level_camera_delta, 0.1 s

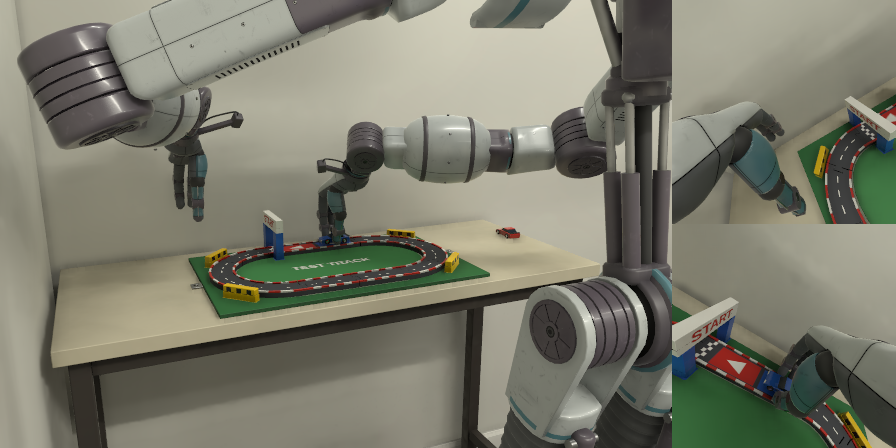R -13 384 1409, -5 100 2, -36 -3 93, 28, tips 21 34 153, 30 82 155, 6 83 154. L -305 281 1264, -1 100 0, 38 1 -93, 111, tips 21 8 153, 30 -123 155, 6 -124 155. Base. Camera 418, 0 25 97, 100 1 0

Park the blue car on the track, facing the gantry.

R501487500500501500512t500494500i500505499m500504500 L500500500500500500501t500500500i500500500m500500500 B500500500
